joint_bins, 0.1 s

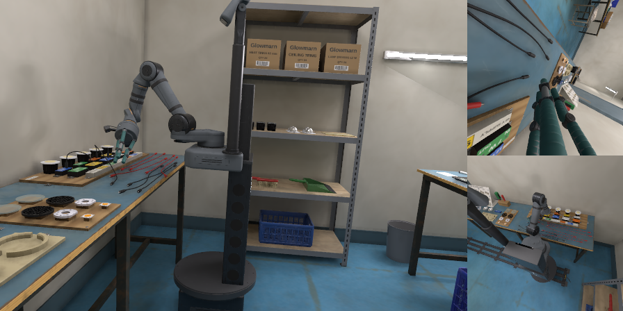R joints -37 49 28 135 40 73 28, 409 280 864, -13 80 -58, -90 16 41, 24. Torso joints 634. Base. Camera -154 1601 1124, 6 -99 -16, -100 -7 6

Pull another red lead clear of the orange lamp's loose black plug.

119 141 135 134 140 128 113 48 129 128 128 128
